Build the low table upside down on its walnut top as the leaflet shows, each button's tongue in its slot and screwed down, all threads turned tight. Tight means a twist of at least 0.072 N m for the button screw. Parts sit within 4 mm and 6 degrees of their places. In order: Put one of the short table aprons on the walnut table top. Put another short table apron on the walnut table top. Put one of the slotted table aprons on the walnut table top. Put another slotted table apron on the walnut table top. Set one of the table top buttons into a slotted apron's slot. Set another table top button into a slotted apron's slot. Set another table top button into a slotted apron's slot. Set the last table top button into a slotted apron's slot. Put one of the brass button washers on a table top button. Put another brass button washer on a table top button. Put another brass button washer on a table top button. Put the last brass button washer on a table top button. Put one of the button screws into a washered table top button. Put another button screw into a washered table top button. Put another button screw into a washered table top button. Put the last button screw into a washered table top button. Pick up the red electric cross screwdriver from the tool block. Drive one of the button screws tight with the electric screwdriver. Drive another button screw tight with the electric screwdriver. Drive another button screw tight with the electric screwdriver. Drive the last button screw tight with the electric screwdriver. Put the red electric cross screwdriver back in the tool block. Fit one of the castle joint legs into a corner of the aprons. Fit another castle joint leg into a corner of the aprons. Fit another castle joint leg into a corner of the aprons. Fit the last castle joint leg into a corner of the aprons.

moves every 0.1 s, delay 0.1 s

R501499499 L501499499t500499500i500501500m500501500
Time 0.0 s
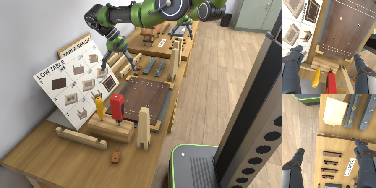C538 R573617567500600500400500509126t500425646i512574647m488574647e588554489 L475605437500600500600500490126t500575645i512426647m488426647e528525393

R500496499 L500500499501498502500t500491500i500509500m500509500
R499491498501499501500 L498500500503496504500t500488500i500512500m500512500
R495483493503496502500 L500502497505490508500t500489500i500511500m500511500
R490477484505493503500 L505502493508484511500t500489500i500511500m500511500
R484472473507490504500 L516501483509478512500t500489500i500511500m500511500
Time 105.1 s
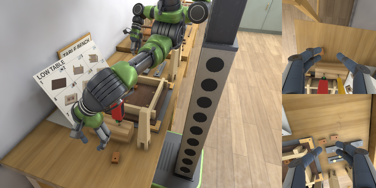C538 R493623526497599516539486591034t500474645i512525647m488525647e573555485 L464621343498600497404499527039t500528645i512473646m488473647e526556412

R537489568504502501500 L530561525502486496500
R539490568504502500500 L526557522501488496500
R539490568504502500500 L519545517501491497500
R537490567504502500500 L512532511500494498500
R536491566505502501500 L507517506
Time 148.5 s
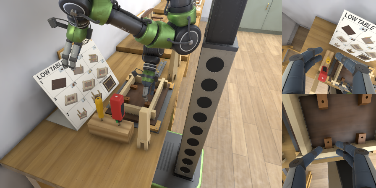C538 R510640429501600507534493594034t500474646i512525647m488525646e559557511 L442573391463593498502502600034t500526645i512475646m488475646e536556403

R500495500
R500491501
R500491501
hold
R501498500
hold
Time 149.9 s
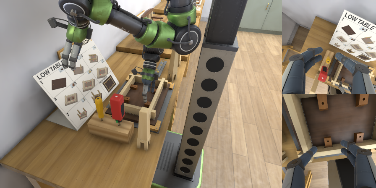C538 R510638429501600507535493594076t500453650i512546651m488546651e560557512 L442573391463593498502502600034t500526645i512475646m488475646e536556403

Rt500486496i500514496
Ri500506498m500506498
hold
R500499501t500503500i500496500m500497500
R497497508500497500500t500512500i500488500m500488500
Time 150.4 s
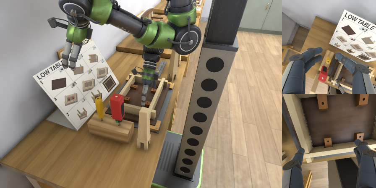C538 R510638429501600507535493594126t500425646i512573647m488574647e560557512 L442573391463593498502502600034t500526645i512475646m488475646e536556403

R493492518499494500500i500489500
R486485534498490500500t500510499i500490499m500490499
R480478549497486500500t500510499i500490499m500490499
R477475561497484500500t500511500i500489500m500489500
R477476567497484500500t500512500i500488500m500489500
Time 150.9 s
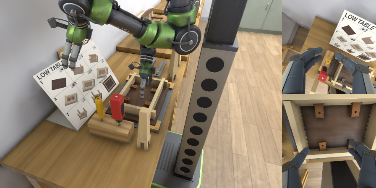C538 R506634439501600505525495597100t500441646i512557647m488558647e566556515 L442573391464593498502502600034t500526645i512475646m488475646e536556403

R483482572498488500500t500512498i500487496m500488497
R490488575t500511494i500488492m500489494
R496495577500499501500t500513487i500487485m500487487
R500500579501503501500t500513486i500488488m500488487
R503502581502505500500t500511490i500489493m500489491
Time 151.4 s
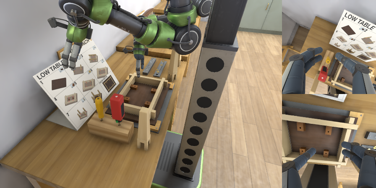C538 R499626469500600501510499599060t500460639i512536638m488538640e582553507 L442573391463593498502502600034t500526645i512475646m488475646e536556403

R503503581503506500500t500511496i500490498m500490496
R504503581503506500500t500509498i500488499m500491498
R504504581503506499500t500510499i500495499m500491499
R505504580503505499500t500505498i500497499m500496499
R508507577503504499500t500503500i500497500m500497500
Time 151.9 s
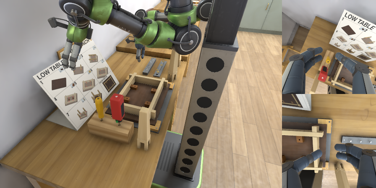C538 R500627502499600502518498598027t500477629i512520631m488522631e581553487 L442573391463593498502502600034t500526645i512475646m488475646e536556403

R518515564502501499500i500499500m500499500
R530525549501497499500t500507497i500495498m500495498
R544536530500492499500t500503500i500497500m500497500
R553544515499489499500t500503499i500497499m500497499
R557548505499488499500t500507497i500493498m500494498
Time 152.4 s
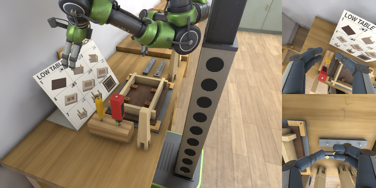C538 R508635527499600503518498598016t500484628i512516630m488517629e567555482 L442573391464593498502502600034t500526645i512475646m488475646e536556403

R553548501499488499500t500501500i500499500m500499500
R540539500500491499500t500504498i500497499m500497499
R526529501500494498500t500496503i500503502m500502502
R514517501
hold
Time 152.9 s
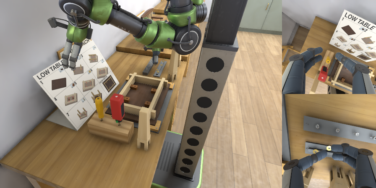C538 R527652529499600500503500600010t500487627i512513629m488514629e562555478 L442573391463593498502502600034t500526645i512475646m488475646e536556403

R503502500500499499500t500498501
hold
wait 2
R500500500
hold
hold
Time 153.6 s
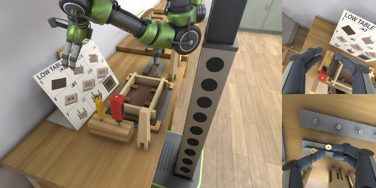C538 R529654529500600500502500600016t500483629i512515631m488516630e561556479 L442573391463593498502502600034t500526645i512475646m488475646e536556403

R501505500
R501511500
R501516500
R500518500
R500515500
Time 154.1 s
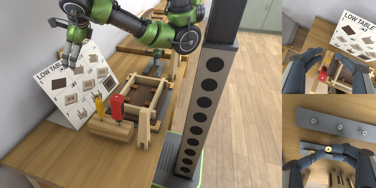C538 R529658529500600500502500600016t500483629i512515631m488516630e561556480 L442573391463593498502502600034t500526645i512475646m488475646e536556403

R501510500
R501505500
hold
hold
hold
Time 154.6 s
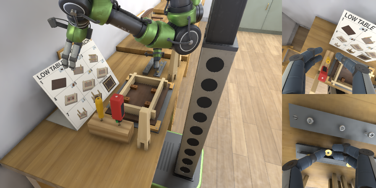C538 R529661529500600500502500600015t500483629i512515631m488516630e560556483 L442573391463593498502502600034t500526645i512475646m488475646e536556403

hold
Rt500504501i500495500m500495500
hold
Rt500504501i500495500m500495500
Rt500504501i500495500m500495500
Rt500500501i500495500m500499500
Rt500499500i500495500m500500499
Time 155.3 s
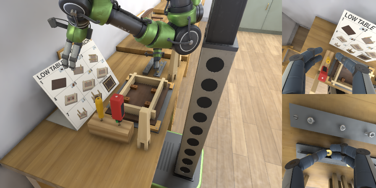C538 R529661529500600500502500600006t500487629i512510631m488512631e560556483 L442573391463593498502502600034t500526645i512475646m488475646e536556403

Rt500502499i500500499m500498498
Rt500504498i500500498m500496498
R500499500i500500499
R500497500
R500492500
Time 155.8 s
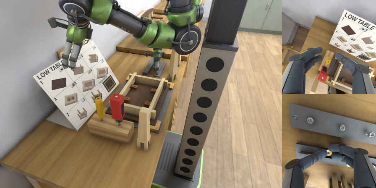C538 R529661529500600500502500600005t500488629i512507629m488512631e560556483 L442573391463593498502502600034t500526645i512475646m488475646e536556403

R501486500
R497482498
R490482493
R477479486
R462473479500501501500
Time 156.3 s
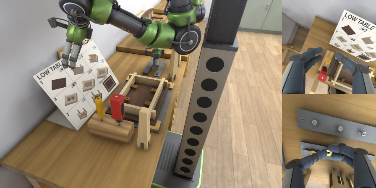C538 R528656528500600500502500600004t500488629i512506629m488512631e561556480 L442573391463593498502502600034t500526645i512475646m488475646e536556403

R453467471
R449464463
R456468453499501501500
R469476441
R485486431499502501500
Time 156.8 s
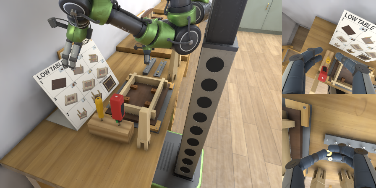C538 R509643516500600501503499600004t500488629i512506629m488512631e572555483 L442573391463593498502502600034t500526645i512475646m488475646e536556403

R498494425
R506499422
R509501423
R509501425
R508501426
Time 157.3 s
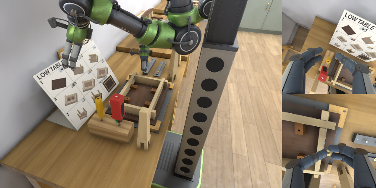C538 R506640485500600502504498600004t500488629i512506629m488512631e587551497 L442573391463593498502502600034t500526645i512475646m488475646e535556403

R506502425498501500500
R504503421
R502503418498502500500
R501505418
R500508424
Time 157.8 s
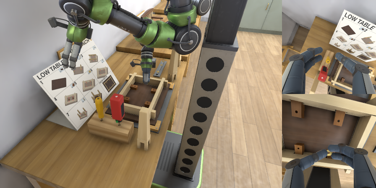C538 R509641454500600501505499600004t500488629i512506629m488512631e576554515 L442573391463593498502502600034t500526645i512475646m488475646e536556403

R500515440499501500500
R500522459
R500523479
R500520491
R501512498
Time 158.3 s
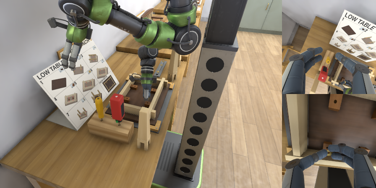C538 R508648430500600501507499600004t500488629i512506629m488512631e560557509 L442573391464593498502502600034t500526645i512475646m488475646e536556403

hold
hold
R500500500
hold
hold
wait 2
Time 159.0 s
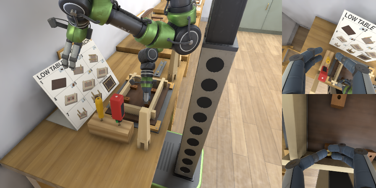C538 R508651430500600500507500600004t500488629i512506629m488512631e558558507 L442573391464593498502502600034t500526645i512475646m488475646e536556403

hold
R501501500
R501503500
R501504500
R500504500
R500503500
hold
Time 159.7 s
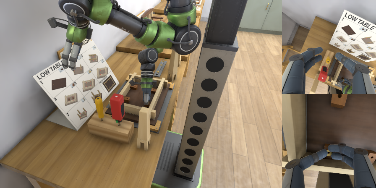C538 R508652429500600500507500600004t500488629i512506629m488512631e558558507 L442573391463593498502502600034t500526645i512475646m488475646e536556403

hold
hold
Rt500502500m500496498
Rt500501500m500499499
Rt500499500i500501500m500501500
Rt500498499i500503500m500503500
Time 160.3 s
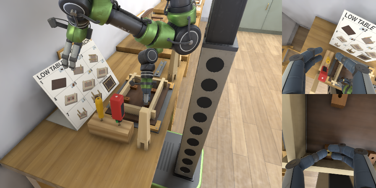C538 R508652429500600500507500600004t500488630i512506629m488512631e558558507 L442573391463593498502502600034t500526645i512475646m488475646e536556403

Rt500496499i500504500m500504500
Rt500496500i500508501
hold
Ri500505501
hold
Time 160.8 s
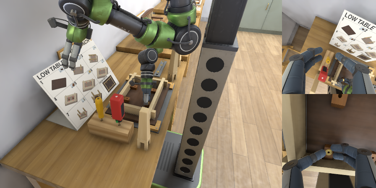C538 R508652429500600500507500600014t500484629i512513630m488516631e558558507 L442573391463593498502502600034t500526645i512475646m488475646e536556403

R501498500
R501495500
R501489500
R501484501
R501482501
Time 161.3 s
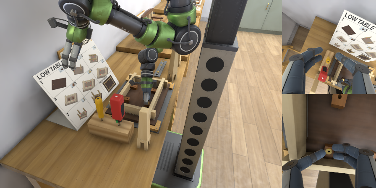C538 R508651429500600500507500600015t500483629i512515631m488516631e558558507 L442573391464593498502502600034t500526645i512475646m488475646e536556403

R501483501
R501488500
hold
R500498500
hold
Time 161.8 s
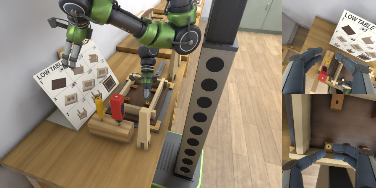C538 R508645430500600500507500600015t500483629i512515631m488516631e560557509 L442573391463593498502502600034t500526645i512475646m488475646e536556403

hold
hold
R499498509500501501500
R497496521500503501500
R494492542500506500500
R491488559500508500500
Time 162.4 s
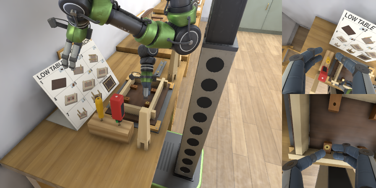C538 R508644432499600500508500600015t500483629i512515631m488516631e562557511 L442573391464593498502502600034t500526645i512475646m488475646e536556403

R489485572500510500500
R488485579500510500500
R489487582500510500500
R491491582501508501500
R494499581501505501500
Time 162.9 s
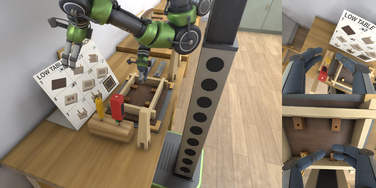C538 R503639461500600499521501598015t500483629i512515631m488516631e580553512 L442573391463593498502502600034t500526645i512475646m488475646e535556403

R498506580
R501512579
R503515580
R506517580
R511517579
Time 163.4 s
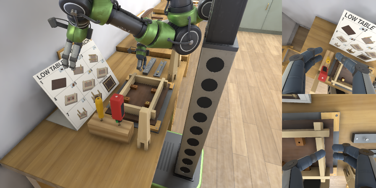C538 R502641495499600499525501597015t500483629i512515631m488516631e583552490 L442573391463593498502502600034t500526645i512475646m488475646e536556403

R524515573501503499500
R539512566501507499500
R554510558501511499500
R564508552502514499500
R566508546502514499500
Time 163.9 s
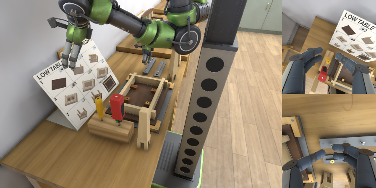C538 R513647525499600499532502595015t500483629i512515631m488516631e566555480 L442573391464593498502502600034t500526645i512475646m488475646e536556403

R563510541501513499500
R549511531501510499500
R534511522500507498500
R519507512
R509504506
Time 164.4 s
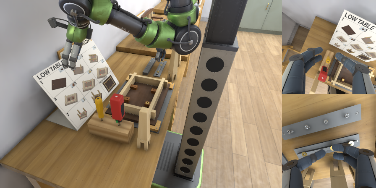C538 R536651541498600500547501588015t500483629i512515631m488516631e554556480 L442573391463593498502502600034t500526645i512475646m488475646e536556403

hold
hold
hold
hold
hold
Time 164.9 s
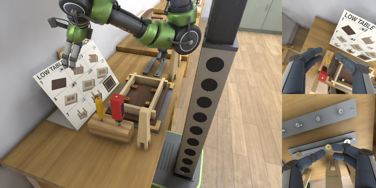C538 R538652542500600500548500588015t500483629i512515631m488516631e553557482 L442573391463593498502502600034t500526645i512475646m488475646e536556403

R500505499
R500510499501501500500
R500516499
R500518499
R500515500
R500510500
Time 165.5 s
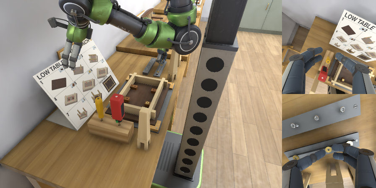C538 R538656542500600500549500587015t500483629i512515631m488516631e553557483 L442573391463593498502502600034t500526645i512475646m488475646e536556403

hold
hold
hold
Rt500503501i500496500m500495500
Rt500504501i500495500m500494500
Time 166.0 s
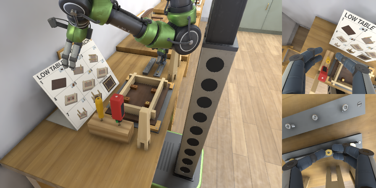C538 R538659542500600500549500587015t500484629i512515631m488516631e553557484 L442573391463593498502502600034t500526645i512475646m488475646e536556403

R501501500t500504501i500495500
Rt500505500i500495500m500494499
Rt500500501i500495500m500499499
Ri500495500
Rt500501499i500500499m500498498
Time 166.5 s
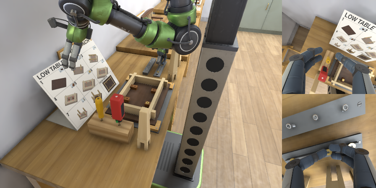C538 R538659542500600500549500587005t500487630i512508631m488511632e553557484 L442573391463593498502502600034t500526645i512475646m488475646e536556403

Rt500503498i500500499m500496498
R501501500t500504498i500500499
R501498500
R501494500
R500489500m500495498
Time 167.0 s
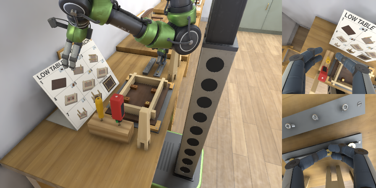C538 R538659542500600500549500587005t500488629i512507630m488512631e553557484 L442573391464593498502502600034t500526645i512475646m488475646e536556403

R499484500
R492483500500499500500
R482483501500498500500
R465479501500496500500
R451474500500495500500
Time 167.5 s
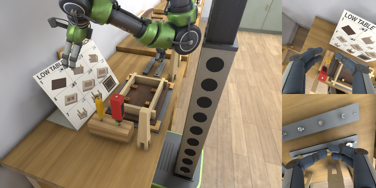C538 R534652542500600501548499588005t500488629i512507630m488512632e554557482 L442573391463593498502502600034t500526645i512475646m488475646e536556403

R443472490500494501500
R443474476499494501500
R449479456499495501500
R455484441499496501500
R460488431
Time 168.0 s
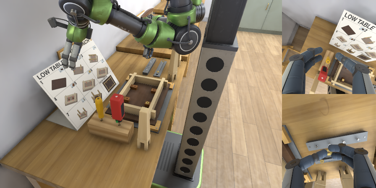C538 R511642534501600501541499591005t500488629i512507630m488512632e562556482 L442573391464593498502503600034t500526645i512475646m488475646e536556403

R462489428499497501500
R463490427499497501500
R464490427499497501500
R471492427499498501500
R481494429499498501500
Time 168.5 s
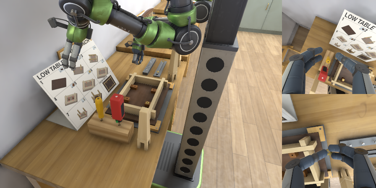C538 R495638504501600501537499593005t500488629i512507630m488512632e576554487 L442573391463593498502502600034t500526645i512475646m488475646e536556403

R503499432499498501500
R524504436499498501500
R542508440
R552511443498498501500
R554513447
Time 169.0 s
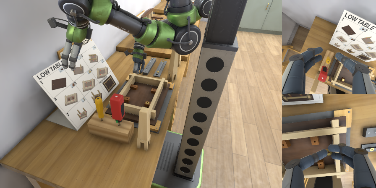C538 R500638476501600501534498594005t500488629i512507630m488512632e584552502 L442573391464593498502502600034t500526645i512475646m488475646e536556403

R551516452
R540521463499499501500
R527526475
R515525486
R507521494
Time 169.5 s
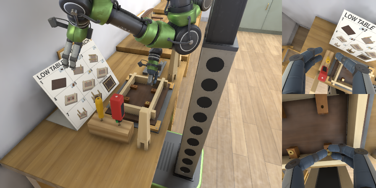C538 R517646459499600500532500595005t500488629i512507630m488512632e583550524 L442573391463593498502502600034t500526645i512475646m488475646e536556403

R503512497
R501506499
hold
hold
hold
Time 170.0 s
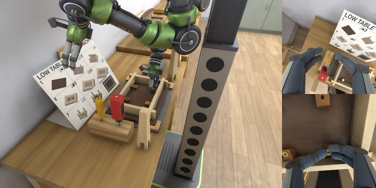C538 R518651458499600500532500595005t500488629i512507630m488512632e580551524 L442573391463593498502502600034t500526645i512475646m488475646e536556403

hold
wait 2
Rt500503499m500494496
hold
hold
R501501501
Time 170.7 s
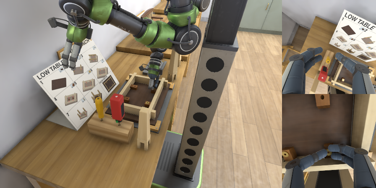C538 R518651458499600500532500595005t500487630i512507630m488511631e580551524 L442573391463593498502502600034t500526645i512475646m488475646e536556403

R501502501
R501504501
R500504500
R500503500
Rm500495498
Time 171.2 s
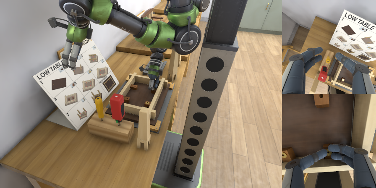C538 R518652458499600500532500595005t500487630i512507630m488511631e579551524 L442573391463593498502502600034t500526645i512475646m488475646e536556403

hold
hold
Rt500502499m500498499
Rt500499500m500500499
Rt500498500i500502500m500502500
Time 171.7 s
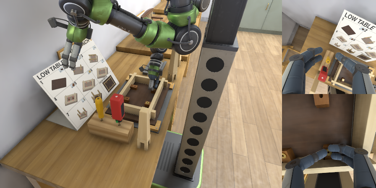C538 R518652458499600500532500595005t500487630i512507630m488511631e579551523 L442573391463593498502502600034t500526645i512475646m488475646e536556403

Rt500497500i500503500m500503500
Rt500496500i500508500m500505500
Ri500507501
Ri500506501m500502500
hold
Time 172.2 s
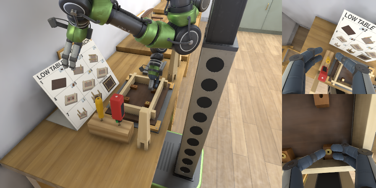C538 R518652458499600500532500595015t500483630i512514630m488516631e579551523 L442573391463593498502502600034t500526645i512475646m488475646e536556403

hold
R500497500
R500492500
R501486500
R501483500
R501482500
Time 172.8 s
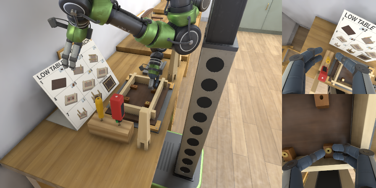C538 R518650459499600500532500595016t500483630i512516631m488516631e580550524 L442573391463593498502502600034t500526645i512475646m488475646e536556403

R500485499
hold
hold
R500499500
hold
